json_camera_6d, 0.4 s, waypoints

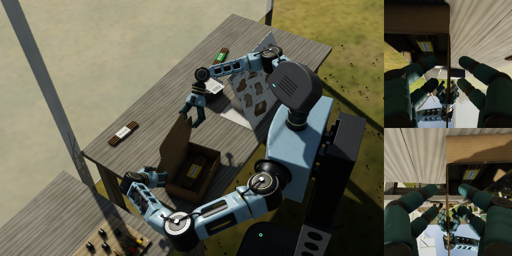R -8 -19 1808, -25 96 9, 90 26 -35, 27, tips 19 -22 131, 19 22 131, -19 22 131, -19 -21 131. L -134 189 1632, 36 -3 93, -90 -26 34, 28, tips 19 22 131, 19 -22 131, -19 -22 131, -19 22 131. Base. Camera 1495, -6 -66 -75
{"right": {"position": [-0.008, -0.019, 1.808], "rotation": [0.357, 0.006, 0.934, 0.901, 0.263, -0.346], "gripper": 0.027, "thumb": [0.019, -0.022, 0.131], "index": [0.019, 0.022, 0.131], "middle": [-0.019, 0.022, 0.131], "ring": [-0.019, -0.021, 0.131]}, "left": {"position": [-0.134, 0.189, 1.632], "rotation": [-0.232, 0.965, 0.122, -0.902, -0.261, 0.344], "gripper": 0.028, "thumb": [0.019, 0.022, 0.131], "index": [0.019, -0.022, 0.131], "middle": [-0.019, -0.022, 0.131], "ring": [-0.019, 0.022, 0.131]}, "base": [0.000, 0.000, 0.000]}

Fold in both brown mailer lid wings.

{"right": {"position": [-0.008, -0.019, 1.808], "rotation": [0.359, 0.003, 0.933, 0.900, 0.263, -0.347], "gripper": 0.018, "thumb": [0.019, -0.017, 0.131], "index": [0.019, 0.018, 0.131], "middle": [-0.019, 0.017, 0.131], "ring": [-0.019, -0.017, 0.131]}, "left": {"position": [-0.134, 0.189, 1.632], "rotation": [-0.232, 0.965, 0.123, -0.903, -0.261, 0.343], "gripper": 0.020, "thumb": [0.019, 0.018, 0.131], "index": [0.019, -0.018, 0.131], "middle": [-0.019, -0.018, 0.131], "ring": [-0.019, 0.017, 0.131]}, "base": [0.000, 0.000, 0.000]}
